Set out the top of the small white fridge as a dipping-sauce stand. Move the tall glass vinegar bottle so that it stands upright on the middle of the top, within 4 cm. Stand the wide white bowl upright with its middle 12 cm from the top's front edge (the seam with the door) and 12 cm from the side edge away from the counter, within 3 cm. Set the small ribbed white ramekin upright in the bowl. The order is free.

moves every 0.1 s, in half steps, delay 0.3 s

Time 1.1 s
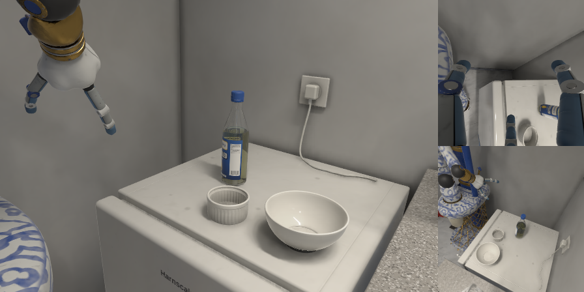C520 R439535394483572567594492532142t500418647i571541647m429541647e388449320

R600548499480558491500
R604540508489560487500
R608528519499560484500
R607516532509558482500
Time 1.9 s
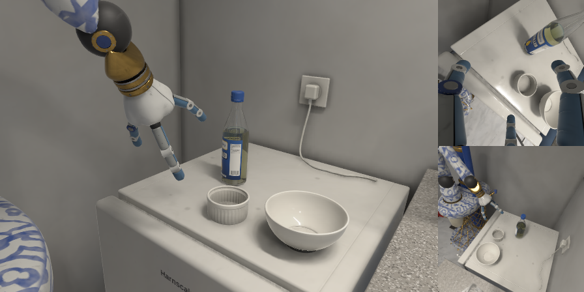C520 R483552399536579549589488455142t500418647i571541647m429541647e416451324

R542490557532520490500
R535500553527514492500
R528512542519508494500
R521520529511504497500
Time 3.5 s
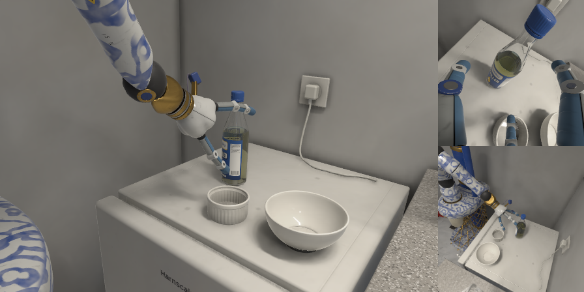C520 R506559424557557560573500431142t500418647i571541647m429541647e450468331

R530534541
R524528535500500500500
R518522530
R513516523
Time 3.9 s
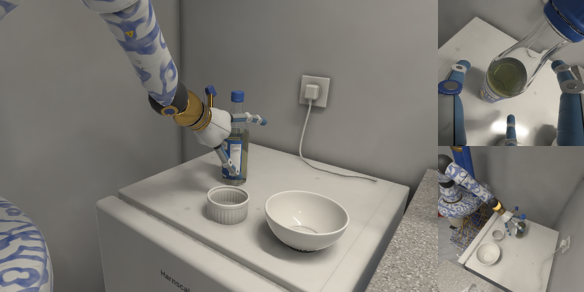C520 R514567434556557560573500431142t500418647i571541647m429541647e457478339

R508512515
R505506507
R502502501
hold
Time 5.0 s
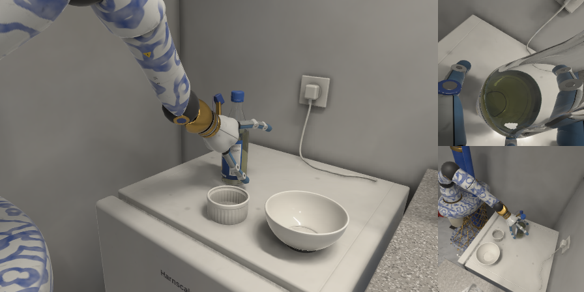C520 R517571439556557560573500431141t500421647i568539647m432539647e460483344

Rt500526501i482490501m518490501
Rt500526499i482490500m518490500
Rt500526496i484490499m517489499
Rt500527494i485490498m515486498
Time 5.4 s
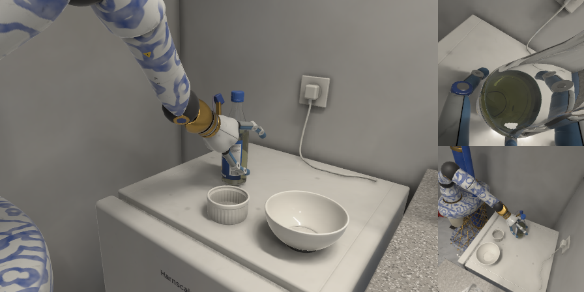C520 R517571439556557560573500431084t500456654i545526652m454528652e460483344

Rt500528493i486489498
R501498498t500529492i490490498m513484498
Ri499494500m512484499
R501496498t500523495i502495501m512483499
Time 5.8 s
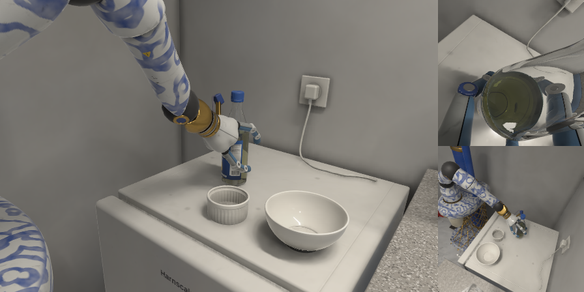C520 R517571439556557560572500431067t500462653i530520650m459529652e460483344

R504484497i502495501m511483499
R510468494
R525458486501504498500
R539458478500508500500
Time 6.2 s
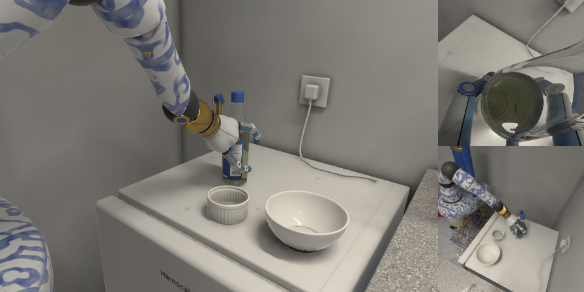C520 R518571439556557560572500431069t500463653i533521651m459530652e460482343

R549474472500512500500
R553488469498514499500
R550500470498512499500
R540504476500508500500
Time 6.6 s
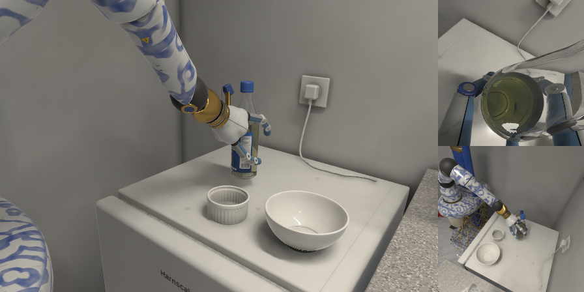C520 R525564435560557557569500428069t500463653i533521651m459530652e457479342

R531506480
R523504487500502500500
R511500492
hold
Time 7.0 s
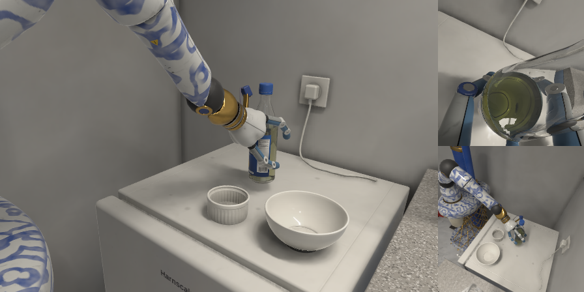C520 R535565430563556553564500423069t500463653i533521651m459530652e459481342

hold
hold
hold
R496496498499500502500
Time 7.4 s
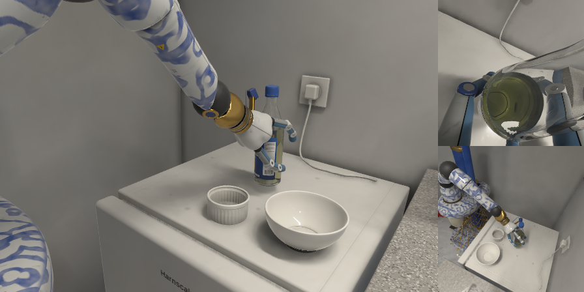C520 R537566429564556553564499423069t500463653i533521651m459530652e460482342

R496498495498500504500
R495498493496500507500
R493500487493502510500
R491500486492500511500
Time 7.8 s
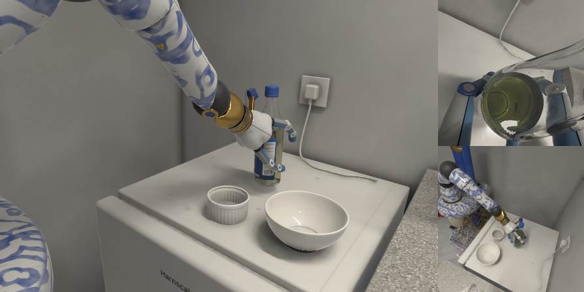C520 R536566429563557552564500423069t500463653i533521651m459530652e460482342

R490502485491500513500
R491502484491502513500
R489500487493502512500
R492506489495500509500
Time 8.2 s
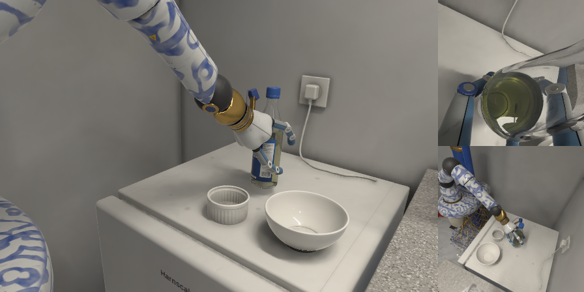C520 R535567427559564549564500423069t500463653i533521651m459530652e454478348

R496512491
R497514494
R495508497
hold
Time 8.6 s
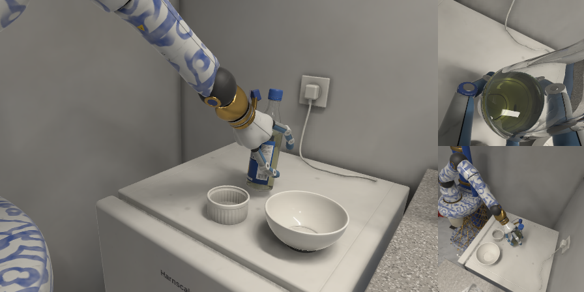C520 R534569425555569547564502423069t500463653i533521651m459530652e448477355

R496498498499500502500
hold
hold
hold
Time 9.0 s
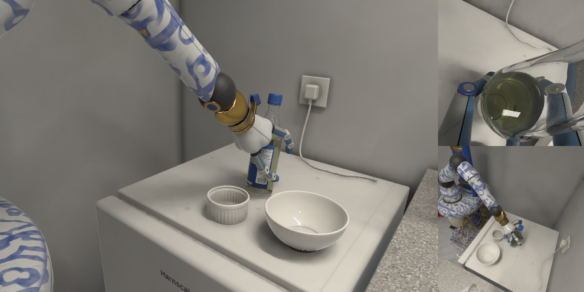C520 R534571425555569547564502423069t500463653i533521651m459530652e449478355

hold
hold
R496496495
hold
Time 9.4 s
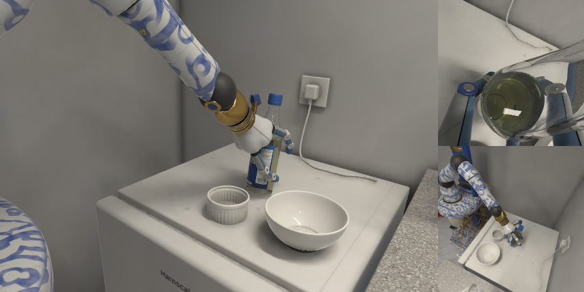C520 R534570425555570547564502423069t500463653i533521651m459530652e449478355

hold
hold
R497498496
R497500496
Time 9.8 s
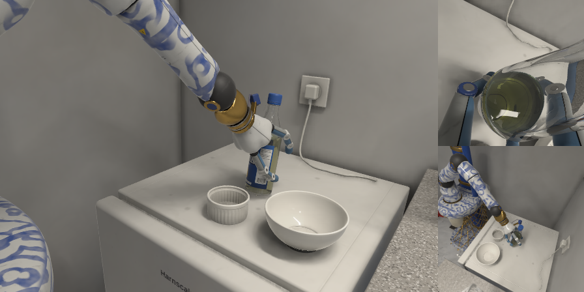C520 R533570425555569547564502423069t500463653i533521651m459530652e449478355

R497502496
R497504496
R496504498
R496504498
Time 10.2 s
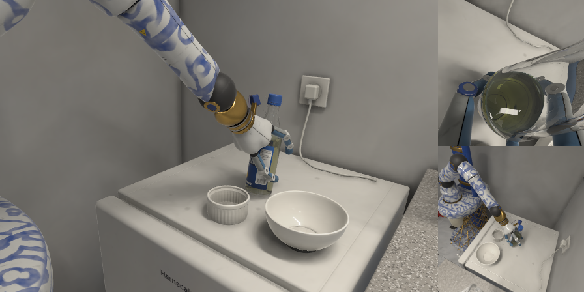C520 R534571425555570547564501423069t500463653i533521651m459530652e449478354

R498496499
hold
hold
hold
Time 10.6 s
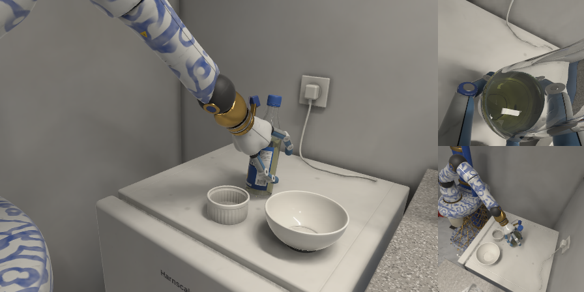C520 R533571425555570547564502423069t500463653i534521651m460530652e450478354

hold
hold
Rt500496499i513508500m488507499
Rt500476499i515509500m490506500
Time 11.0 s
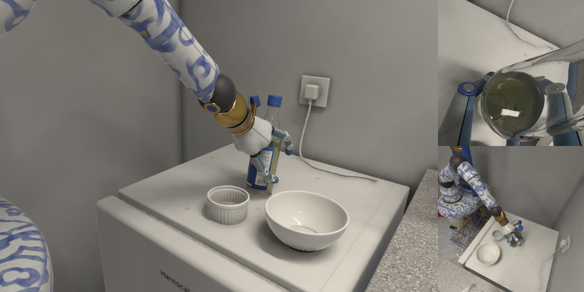C520 R533571425554570547564502423069t500463653i534521651m460530652e449478355

R497496496t500474499i518510499m487507499
R499504497500500500500t500474497i518510497m487506498
Rt500474493i516508497m484505497
R500504500i513507497m484504496
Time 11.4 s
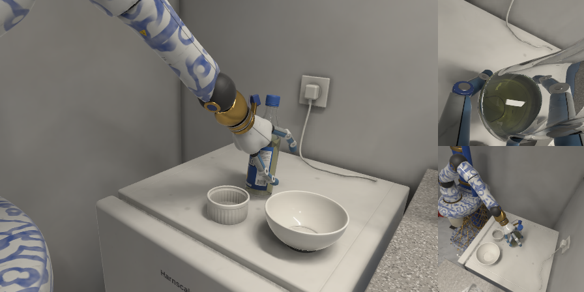C520 R533571425555569547564502423101t500443653i548529651m450536652e449478354

Rt500488497i509505498m487504496
Rt500494499i507504498
Rt500495498i506503498
Ri505503498
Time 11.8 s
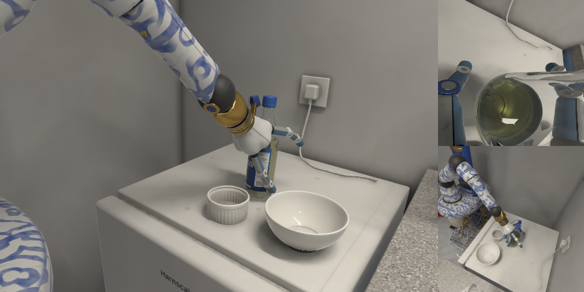C520 R533571425555569547564502423142t500417646i566538648m431541648e450478354

Rt500499499
Ri502501500
Rt500501501i501500500
Rt500502501m499499499
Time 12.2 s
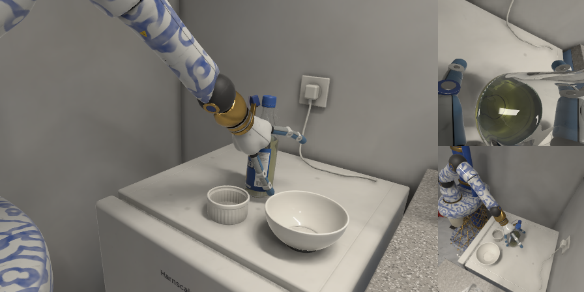C520 R533571425555569547564502423142t500413644i572542646m428543647e450478354

hold
R502500501
hold
hold
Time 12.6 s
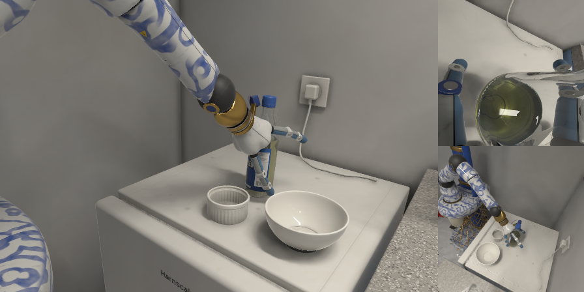C520 R533571425555569547564502423142t500415645i573542646m428542646e450478354

hold
R497488485t500509501i493496501m507496501
R489476469t500514501i489493501m512493501
R477460458t500513500i490494500m511493500
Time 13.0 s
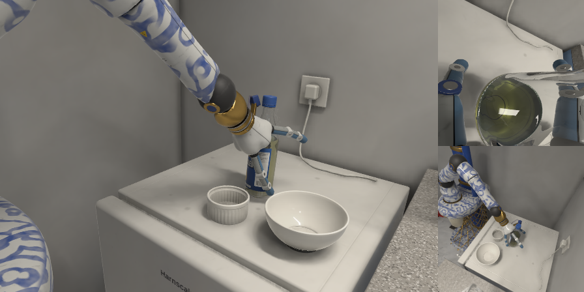C520 R533571425555569547564502423142t500415646i573542646m427542646e450478354

R464446452t500509500i491495499m510494500
R451432442499502502500t500506500i491495499m510494500
R444428434502506505500t500505500i490495500m511494500
R453446427510522512500t500505500i491495500m504498500
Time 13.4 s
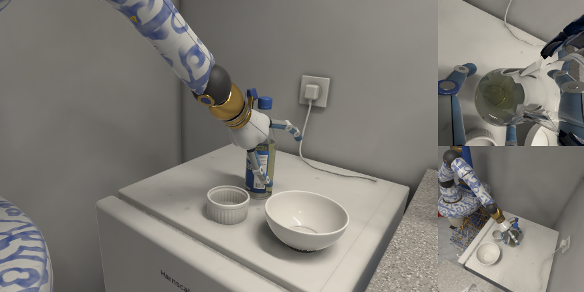C520 R529563417555569547564501423122t500431646i560534647m441534647e446470346

R469474422517538518500t500506500i495497500m504498500
R486502429520548522500t500508500i497498500m503498500
R495518436525550522500t500500501i496497500m505497500e495490479
R497524442525552520500t500509501i483490499m517490499e519496451
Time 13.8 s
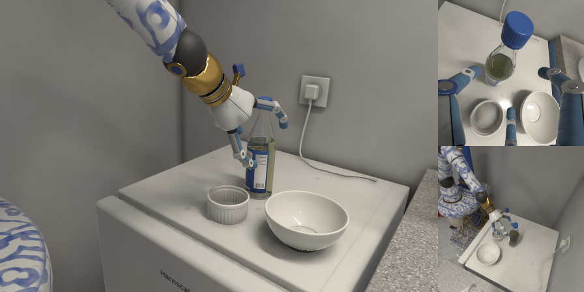C520 R520552403557570544551511415102t500438647i549529647m449529647e431459339

R501522439528552519500t500502500i499500500m501500500e524498442
R495518445530550516500i503502500m497502500
R495514450531548514500t500500499i508505500m492505500
R495512450534548513500m496502500
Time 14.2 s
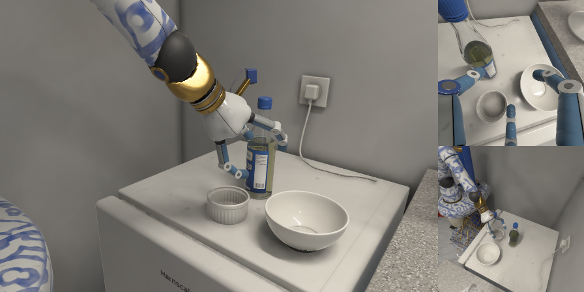C520 R520555389560572535514534407082t500445648i540523646m460523646e432458330

R496510452536546513500
R496508452537546511500
R495506454538544509500
R493504458539542507500
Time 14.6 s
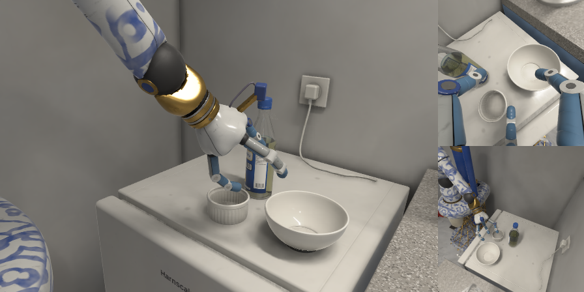C520 R519558379565570530478555420093t500445647i547527646m453527647e435458320

R493504462539540507500
R495504468537534506500
R496504473533528506500
R500514479528524503500
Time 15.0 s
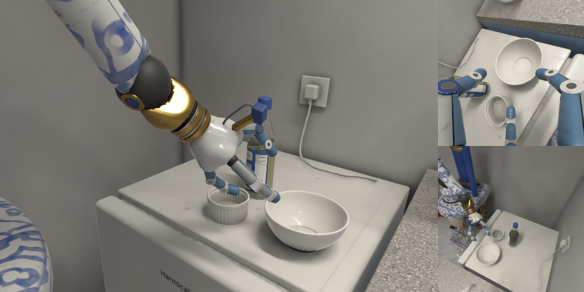C520 R518559369570566528453572449093t500445647i547527646m453527647e437459309

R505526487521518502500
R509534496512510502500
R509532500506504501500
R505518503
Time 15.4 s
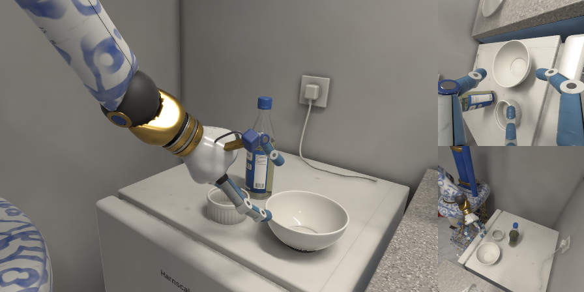C520 R518562365573562529444578474093t500445647i547528646m453527647e442463300

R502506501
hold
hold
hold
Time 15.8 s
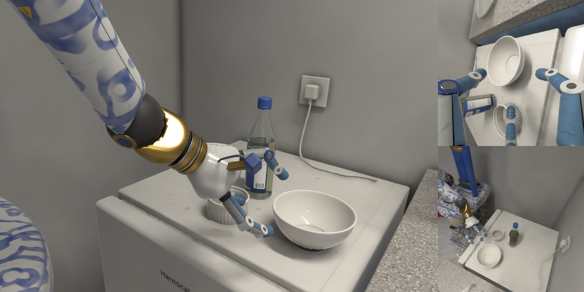C520 R519566365573562529443579477093t500445647i547528646m453527647e448468298

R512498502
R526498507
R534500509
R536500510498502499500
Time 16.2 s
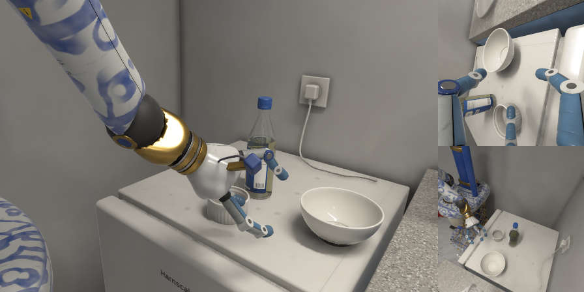C520 R520566365573562529443579477093t500445647i547528646m453527647e448468298

R531500510
R524500506
R512498502
hold
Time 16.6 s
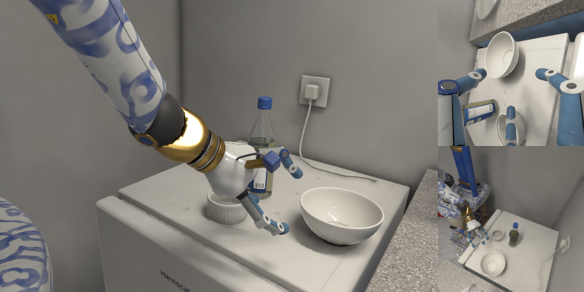C520 R527567367573562528443579477093t500445647i547528646m453527647e451470300

hold
hold
R515500506
R529500509
R535500512503502499500
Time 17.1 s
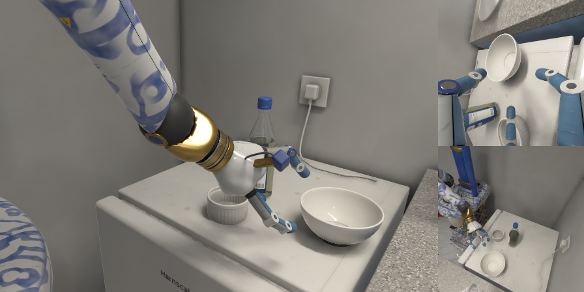C520 R529566367573562528443579477093t500445647i547528646m453527647e452470301

R529500509
R516500504
hold
R500498500
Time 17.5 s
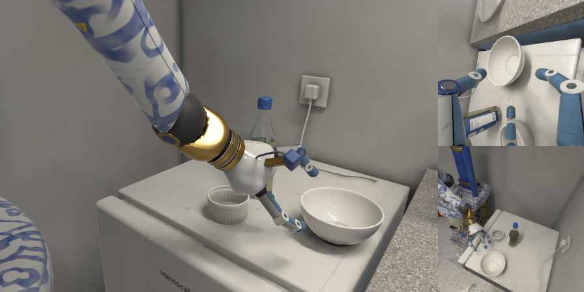C520 R535566369574561528443579478093t500445647i547528646m453527647e455473302

hold
R502500501
R505510503
R513522505
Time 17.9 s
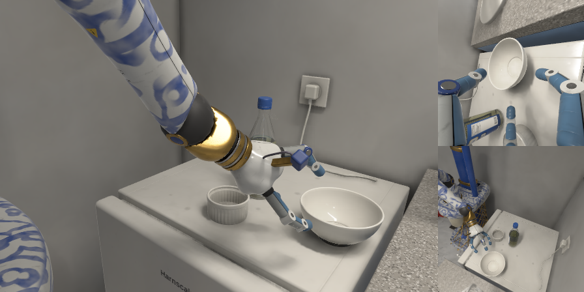C520 R536566370574561528443579479093t500445647i547528646m453527647e456473302

R519530508
R520536509
R520534509
R519528508498498499500
